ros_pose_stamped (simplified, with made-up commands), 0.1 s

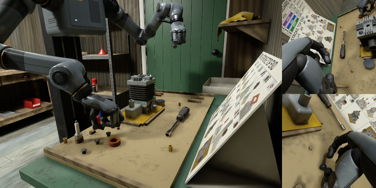R 461 -272 38, 0 0 -100, 84 55 0, 10, tips 17 27 108, 26 65 109, 6 43 74, -13 40 67. L 517 195 284, 0 0 -100, -55 84 0, 10, tips 18 -28 107, 26 -65 109, 6 -44 75, -13 -40 67. Base. Camera 848 -650 301, -53 81 -26, 84 54 -5
right_pose: {position: {x: 0.4613, y: -0.2716, z: 0.0383}, orientation: {x: -0.476, y: -0.879, z: 0.000, w: 0.000}}
right_gripper: {position: 0.0104}
right_thumb: {thumb_x: 0.0171, thumb_y: 0.0273, thumb_z: 0.1076}
right_index: {index_x: 0.0256, index_y: 0.0651, index_z: 0.1088}
right_middle: {middle_x: 0.0056, middle_y: 0.0434, middle_z: 0.0743}
right_ring: {ring_x: -0.0131, ring_y: 0.0403, ring_z: 0.0665}
left_pose: {position: {x: 0.5173, y: 0.1953, z: 0.2841}, orientation: {x: 0.287, y: -0.958, z: 0.002, w: 0.000}}
left_gripper: {position: 0.0100}
left_thumb: {thumb_x: 0.0176, thumb_y: -0.0278, thumb_z: 0.1073}
left_index: {index_x: 0.0256, index_y: -0.0651, index_z: 0.1086}
left_middle: {middle_x: 0.0056, middle_y: -0.0436, middle_z: 0.0753}
left_ring: {ring_x: -0.0131, ring_y: -0.0403, ring_z: 0.0668}
base: {forward: 0.0000, left: 0.0000, turn_left: 0.000}

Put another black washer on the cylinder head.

right_pose: {position: {x: 0.4614, y: -0.2716, z: 0.0331}, orientation: {x: -0.476, y: -0.879, z: 0.000, w: 0.000}}
right_gripper: {position: 0.0103}
right_thumb: {thumb_x: 0.0171, thumb_y: 0.0269, thumb_z: 0.1076}
right_index: {index_x: 0.0255, index_y: 0.0652, index_z: 0.1088}
right_middle: {middle_x: 0.0056, middle_y: 0.0435, middle_z: 0.0744}
right_ring: {ring_x: -0.0132, ring_y: 0.0403, ring_z: 0.0666}
left_pose: {position: {x: 0.5174, y: 0.1952, z: 0.2841}, orientation: {x: 0.287, y: -0.958, z: 0.002, w: 0.000}}
left_gripper: {position: 0.0102}
left_thumb: {thumb_x: 0.0176, thumb_y: -0.0282, thumb_z: 0.1073}
left_index: {index_x: 0.0255, index_y: -0.0652, index_z: 0.1086}
left_middle: {middle_x: 0.0056, middle_y: -0.0437, middle_z: 0.0754}
left_ring: {ring_x: -0.0132, ring_y: -0.0397, ring_z: 0.0664}
